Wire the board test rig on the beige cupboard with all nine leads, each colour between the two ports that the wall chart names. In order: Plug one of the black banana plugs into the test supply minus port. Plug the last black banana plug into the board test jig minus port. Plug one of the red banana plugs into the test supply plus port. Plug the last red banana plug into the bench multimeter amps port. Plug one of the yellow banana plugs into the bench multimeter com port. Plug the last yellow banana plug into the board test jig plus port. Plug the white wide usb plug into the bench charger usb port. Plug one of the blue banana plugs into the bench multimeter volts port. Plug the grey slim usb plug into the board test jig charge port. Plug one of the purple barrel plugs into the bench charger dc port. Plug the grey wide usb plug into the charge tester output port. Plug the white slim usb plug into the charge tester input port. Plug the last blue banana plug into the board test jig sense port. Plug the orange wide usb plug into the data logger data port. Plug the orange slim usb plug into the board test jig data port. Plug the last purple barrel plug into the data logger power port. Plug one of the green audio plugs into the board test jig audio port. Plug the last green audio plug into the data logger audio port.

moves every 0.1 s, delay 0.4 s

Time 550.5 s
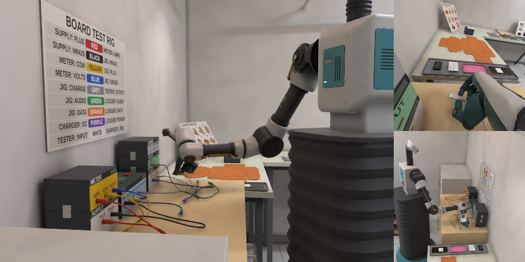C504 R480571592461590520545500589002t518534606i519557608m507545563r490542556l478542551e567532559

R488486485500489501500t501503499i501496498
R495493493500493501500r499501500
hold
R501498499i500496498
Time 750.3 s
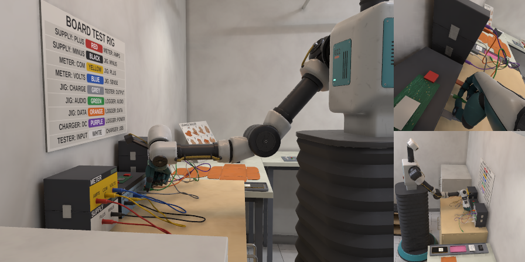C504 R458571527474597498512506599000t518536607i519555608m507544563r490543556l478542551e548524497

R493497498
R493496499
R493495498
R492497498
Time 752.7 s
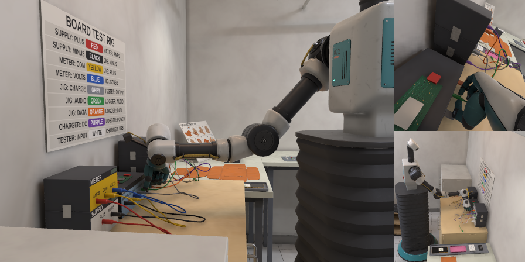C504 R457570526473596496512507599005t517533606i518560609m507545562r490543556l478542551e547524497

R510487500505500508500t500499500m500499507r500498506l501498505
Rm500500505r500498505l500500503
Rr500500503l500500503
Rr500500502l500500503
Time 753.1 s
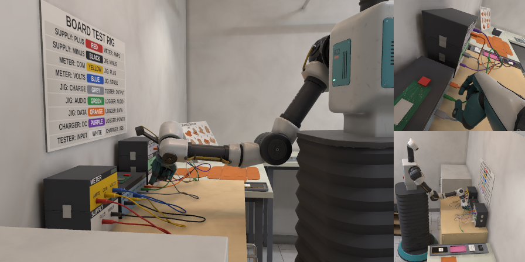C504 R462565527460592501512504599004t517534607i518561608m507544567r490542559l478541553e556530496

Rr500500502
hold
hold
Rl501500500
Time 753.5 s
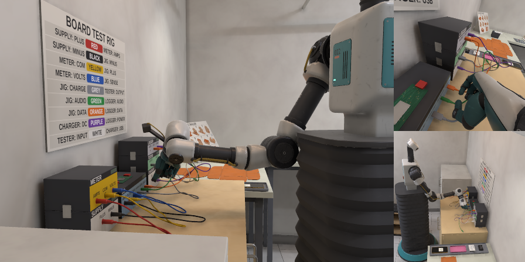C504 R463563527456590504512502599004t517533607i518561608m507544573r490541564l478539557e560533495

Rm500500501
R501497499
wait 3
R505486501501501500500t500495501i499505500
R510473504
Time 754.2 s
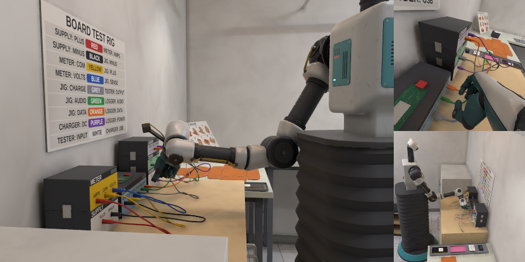C504 R463563527456590504512502599005t517533607i518561608m507543574r490541566l479539559e560533495

R516458510502501500500t500496500
R521453516
R527456525
R531466533500501500500
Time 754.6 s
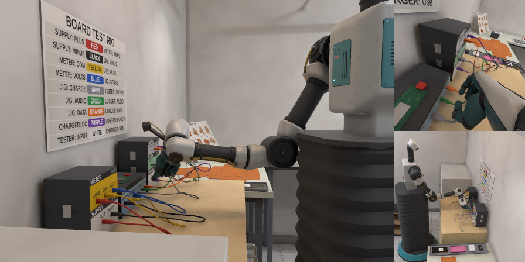C504 R464560527456590504513501599008t517531607i518563608m507544574r490541566l479539559e560533495

R535475541501504502500
R535479544501508506500
R536483544502512509500
R535485545503513510500
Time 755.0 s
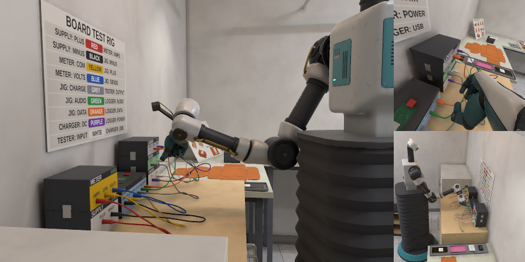C504 R472545534456590506513500599012t517528607i517566608m507544574r490541566l479539559e562534498

R533490546503510507500
R529495549501506504500
R525501552500507501500
R522506553500511500500
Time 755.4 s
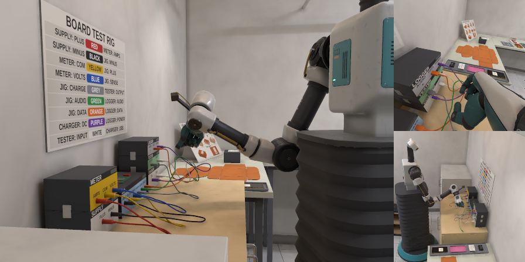C504 R485537552450586512524500597012t517528607i517566608m507544574r490541566l479539559e570538513

R519511552500517499500
R516515551500521499500
R512522548499521497500
R510530543497517494500
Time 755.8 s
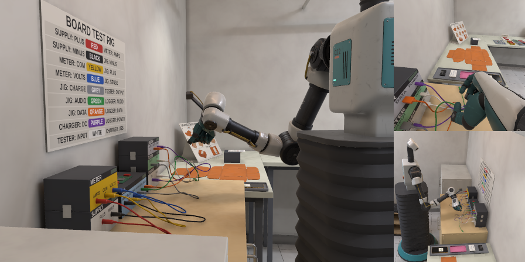C504 R495537571447583519534501594012t517528607i517566608m507544574r490541566l479539559e582536536

R504540532495510492500
R499547519493505491500
R495549507493504491500
R494545500494505492500
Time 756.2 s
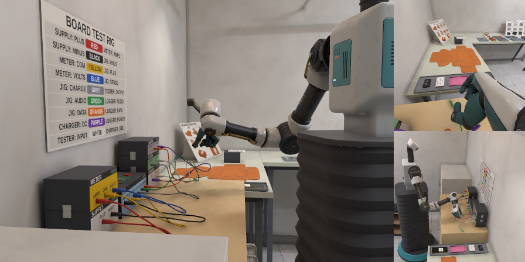C504 R501544591455584530556500583012t517528607i517566608m507544574r490541566l479539559e585528551

R494534497495506493500
R496523497496505495500
R498511498497503497500
hold
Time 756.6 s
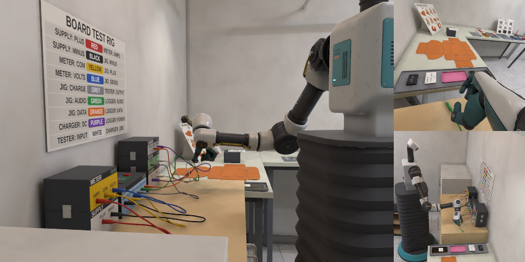C504 R501562598467591526563500578012t517528607i517566608m507544574r490541566l479539559e580528550

hold
hold
hold
R498507503501501500500
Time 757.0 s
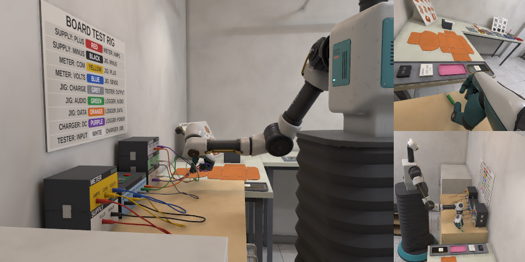C504 R500571597475594523567500574012t517528607i517566608m507544574r490541566l479539559e572529544

R496515506501502500500
R495521507500502500500
R496520506500502500500
R497516504
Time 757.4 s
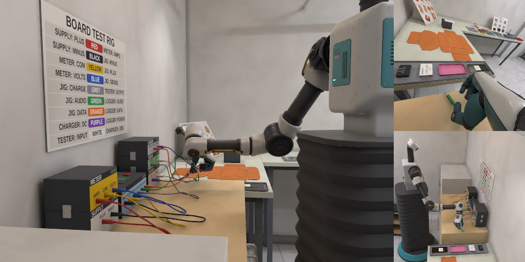C504 R500571597475594523567500574012t517528607i517566608m507544574r490541566l479539559e572529544

R498511502
R499505500
hold
hold
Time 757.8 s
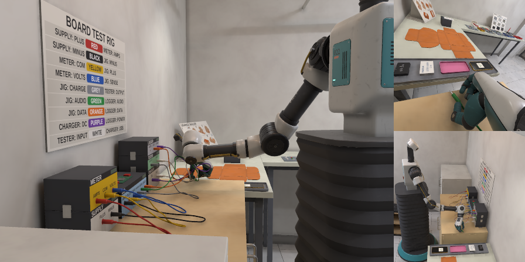C504 R498579600476594524569500572012t517528607i517566608m507544574r490541566l479539559e568528541

Rt500505500i500495500
hold
hold
Ri501495500
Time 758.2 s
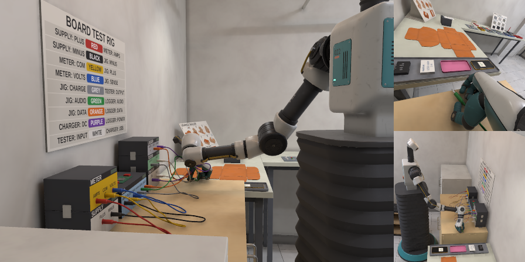C504 R497580601475594524569500572011t517528606i517566608m507544574r490541566l479539559e566528540

hold
Rt500501501i501496501
Rt499502501i500496501
Rt500503500i500501500
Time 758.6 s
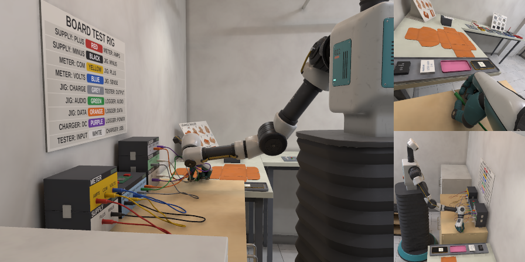C504 R497581601475594524569500572005t518533606i518561607m507544574r490541566l479539559e566528540

Rt500500499i500499499
Rt500503498i500496497m500500498r500500498l500500499
Rt500506497i501492496m500500497r500500497l501500497
Rt500507497i501492496m500500497
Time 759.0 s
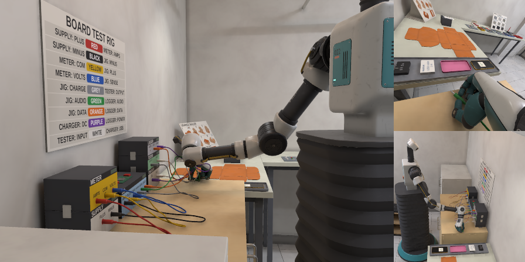C504 R497580601475594524569500572002t518534606i519557608m507544574r490541566l479539559e566528540

Rt500508497i501493497m500500497r500500497l501501497
Ri501493497m500500497r500500497l501500497
Rm500500497
Rt501508497i501492497m500500497r500500497l500500498
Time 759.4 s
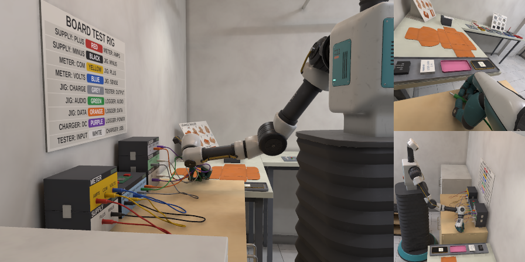C504 R497581601475594524569500572000t518536605i519555606m507544572r490541564l479539558e566528540

Rm500500497l500500498
hold
R502498499m500500497r500501498l500501498
R501495499
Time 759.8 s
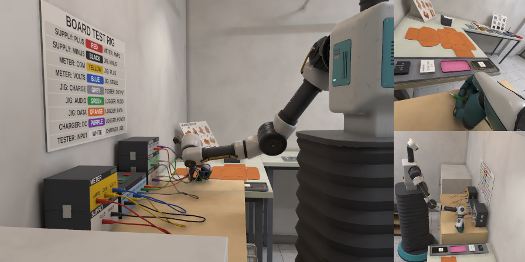C504 R497581601475594524569500572000t517536605i519555607m507544569r490540561l479539554e566528540

R501491499
R501488499t501505498i501495497m500501498r500501498l500501499
R502485499t501503499i501497498
R501482499r500501499l500501500
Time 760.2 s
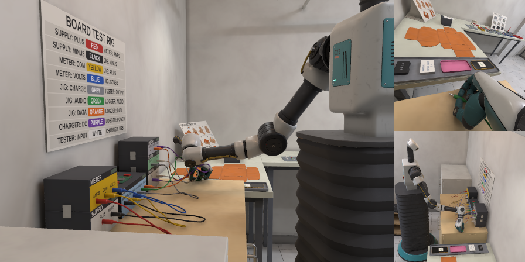C504 R497580601475594524569500572000t517536605i519554608m507544565r490541558l479540552e566528540

R507483497
R519488494501500501500
R532493492
R540495490502499502500m500500501
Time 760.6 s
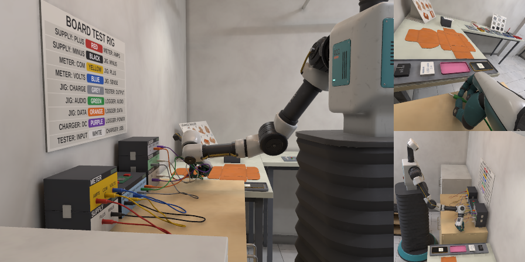C504 R498577601475594524569500572000t518536606i519555608m507545563r490542556l478541551e567528541

R542495486502498502500t501504498i501495497r499501500
R541496480503496503500t501506498m499500500
R535497474503493504500t501507497i501494496m500500499
R528498468503491504500i501493496
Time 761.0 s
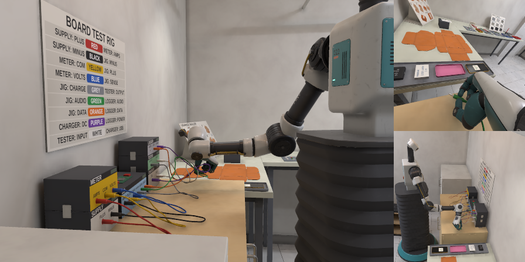C504 R505573599474593525569500572000t518536606i519555608m507545563r490542556l478541551e575529545

R517498463503490504500t501508496i501492495r500500499
R505497459503491503500
R494496458502491503500i501492496l500500499
R486494459502491503500t501509496i502491495
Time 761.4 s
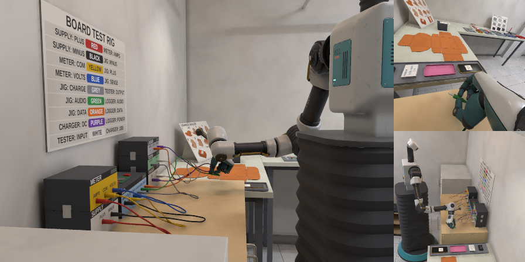C504 R519572592468591527565500576000t518536606i519555608m506545563r490543556l478542551e595531551

R483492460502491504500t500506498i501494497
R482490462503491504500t500505498
R484489467502492504500t500504498i499495497
R487490474502494504500m500500501l501500501
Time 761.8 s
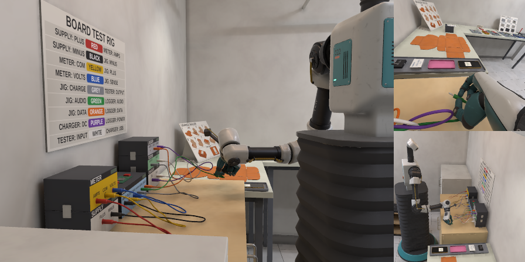C504 R521571577461589525555500584000t518536606i519555608m507545563r490543556l478542551e605536542

R491493483501496503500r500500501
R495496492
hold
hold
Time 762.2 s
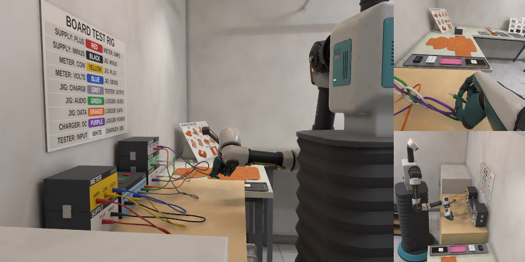C504 R514567564455586523546500589000t517536606i519555608m507545563r490543556l478542550e603541527

hold
hold
hold
R500499498
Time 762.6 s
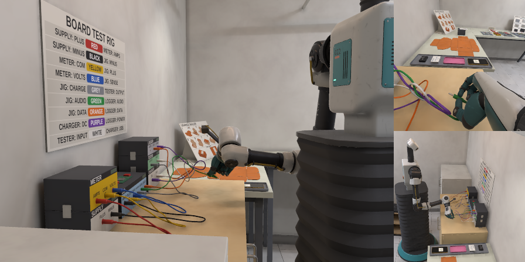C504 R512566561452585523543500590000t518536606i519555608m507545563r490543557l478542551e602542523

hold
hold
R499499499
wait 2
R497494487498501496500
R494489475497503493500
R489482464496503493500
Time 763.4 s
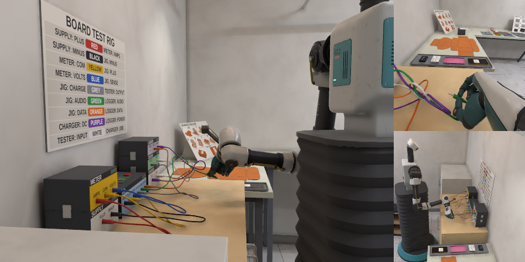C504 R512567561452585523543500590000t518536606i519555608m507545563r490543557l478542551e602543523

R487477461498501494500
R482471465499496497500
R478467472500492499500
R474465482500488500500t500505498i500494497
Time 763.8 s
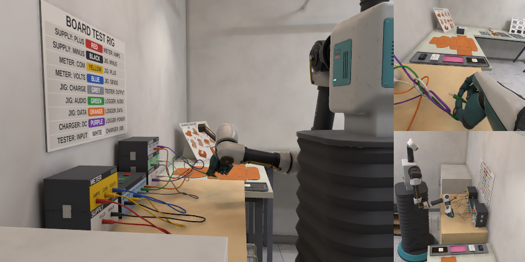C504 R511564555457588522545500589000t518536606i519555608m507545563r490543557l478542551e598543518

R470465490500487500500t501506497i501493496
R466467499500490500500t500507497m500500499r500501499
R463470507
R461476514t501504498i501495497
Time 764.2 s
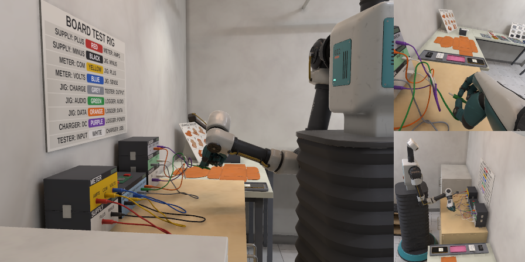C504 R504554543460590518540500591000t518536606i519555608m507545563r490543557l478542551e587543505

R459482519500499500500t501504498
R459492522499497499500m500500501
R461500524499495497500t501505498i501494497
R468504522499490494500t501506497i501493496
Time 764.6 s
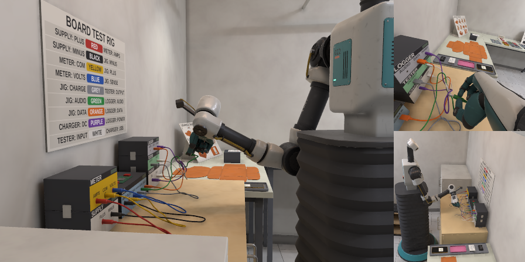C504 R491543543459590513530500595000t517536606i519555608m507545563r490543556l478542551e574540505

R475505518499486492500t501507497
R484503512498486492500t501508496i501492495m500500499
R491501507499489494500t501509495i501491494
Rt502510495
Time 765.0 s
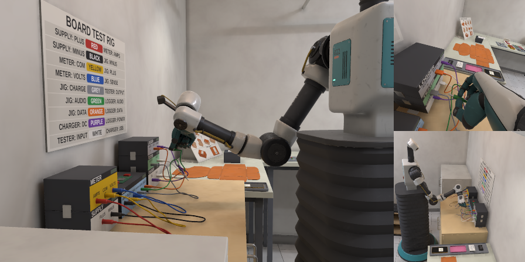C504 R475541552461591511526500597000t517536606i519555608m507545563r490543556l478542551e561533512

R499499500t501507497i501493496l500500499
Rt501504498i501495497
R501498499500500500500
Rm500500501l500500501
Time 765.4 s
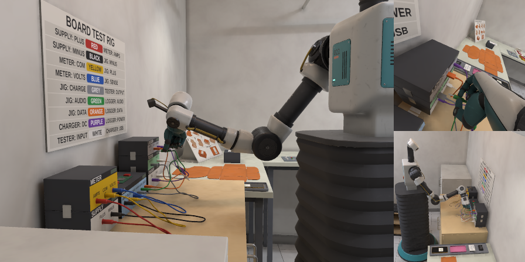C504 R470543556469595503510500599000t517536606i519554608m507545563r490543556l478542551e555529518

Rr500499500
R501498499
hold
hold
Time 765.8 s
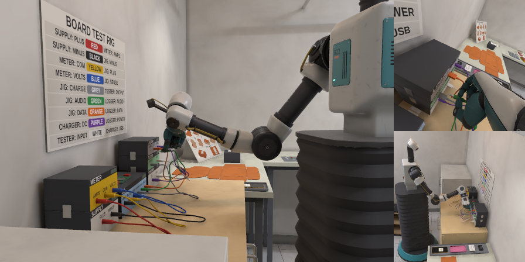C504 R469543556469595503509500600000t517536606i519554608m507545563r490543556l478542550e555529519

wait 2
R495497500500502502500
R489497500500505503500
R486497501500506504500
R487498500501506504500
hold
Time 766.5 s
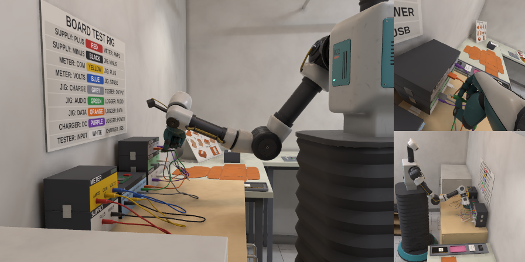C504 R469543556469595503509500600000t517536606i519554608m507545563r490543556l478542551e555529519

hold
R501497499
hold
hold
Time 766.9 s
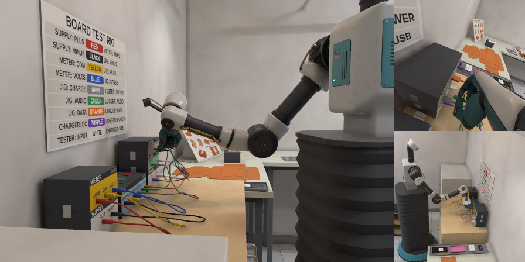C504 R464542557466594505516500599000t517536606i519554608m507545563r490542556l478542551e551527517

hold
R499499499
R496499500
R495499500
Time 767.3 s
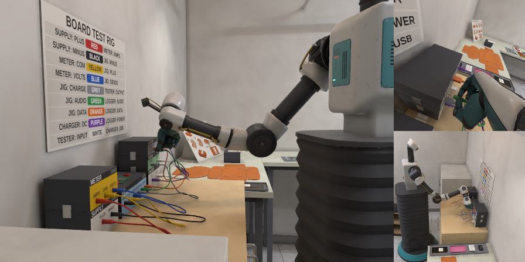C504 R464542557465593506517500599000t517536606i519554608m507545563r490542556l478542551e551526517

R495498500
hold
hold
R500498499t501506498
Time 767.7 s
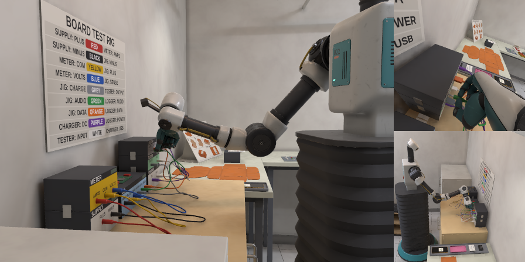C504 R462542557465593506517500599000t517536606i519554608m507545563r490542556l478542551e550526517

Ri501494497l501500500
Rt501508497i502493496m500500499r500501500
Rt502512494i503488493m499500500r500500501
Rt503518489i504483488
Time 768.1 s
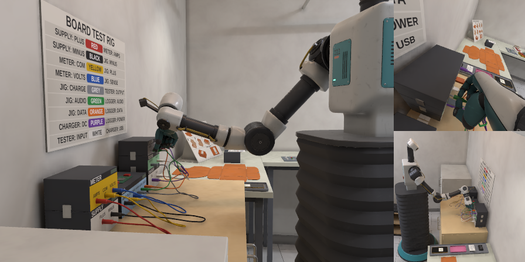C504 R461542557465593506517500599000t517536606i519554608m507545563r490542556l478542551e549525517

Rt503519488i504481486
Rt503518489i504482487r500501499
R499499499t503520488i504481486
R498499499m501500499
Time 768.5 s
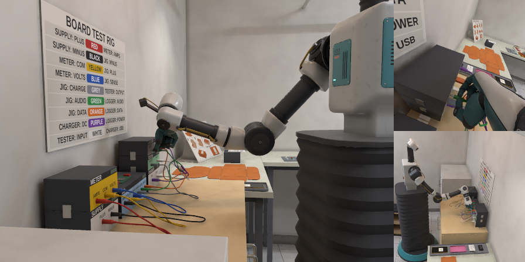C504 R461542557465593506517500599000t517536606i519555608m506545563r490543557l478542551e549525517

R496499499
R495498499l500500499
R494497498
R494497498
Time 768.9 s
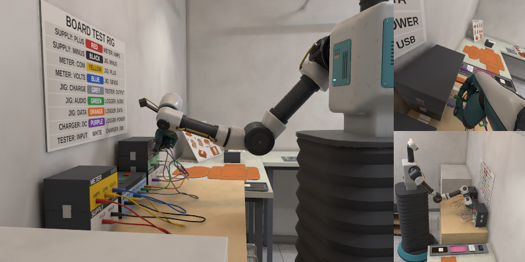C504 R461543557465593506517500599000t516537606i519555609m506545563r490543556l478542551e549525517

R493496498
R493496498
R493497498500500501500
R493499498
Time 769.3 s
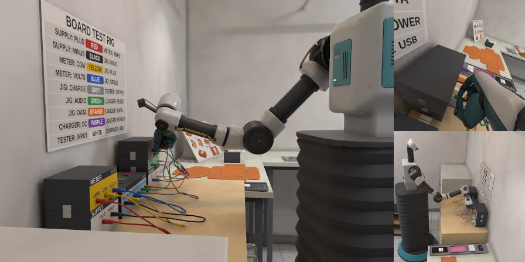C504 R460543557465593506517500598000t516538606i519555609m507545562r490543556l478542551e548524516

hold
hold
R494498499
hold
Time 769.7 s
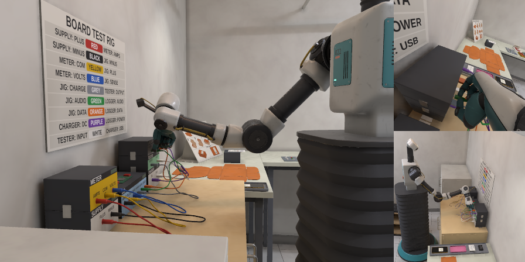C504 R459542558465593507518500598000t514538606i519555609m507545562r490543556l478542551e547523516

hold
hold
R495498497t507518488i504480485
hold
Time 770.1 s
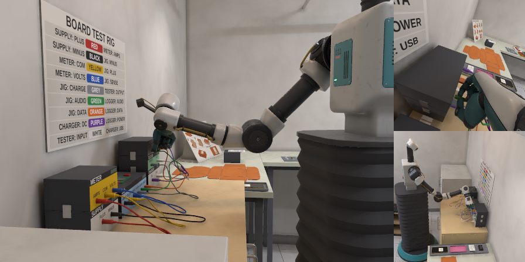C504 R459543558465593507518500598000t514538606i519555609m507545562r490543556l478542551e547523516

R497499496
R497499496
R497498496
R497497496
